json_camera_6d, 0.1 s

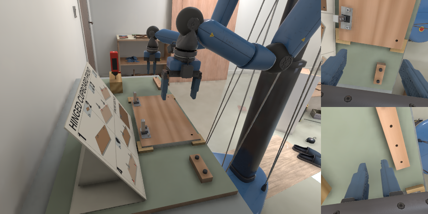R -57 -216 1117, -7 87 49, 100 3 9, 25. L 62 -41 611, -8 85 51, 97 -4 22, 94. Base. Camera 483, 4 -87 -49
{"right": {"position": [-0.057, -0.216, 1.117], "rotation": [-0.059, -0.494, 0.868, 0.996, 0.034, 0.086], "gripper": 0.025}, "left": {"position": [0.062, -0.041, 0.611], "rotation": [-0.213, -0.520, 0.827, 0.974, -0.042, 0.225], "gripper": 0.094}, "base": [0.000, 0.000, 0.000]}

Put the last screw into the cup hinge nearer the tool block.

{"right": {"position": [-0.040, -0.235, 1.171], "rotation": [-0.167, -0.500, 0.850, 0.984, -0.036, 0.172], "gripper": 0.025}, "left": {"position": [0.062, -0.041, 0.611], "rotation": [-0.213, -0.519, 0.828, 0.974, -0.042, 0.225], "gripper": 0.094}, "base": [0.000, 0.000, 0.000]}
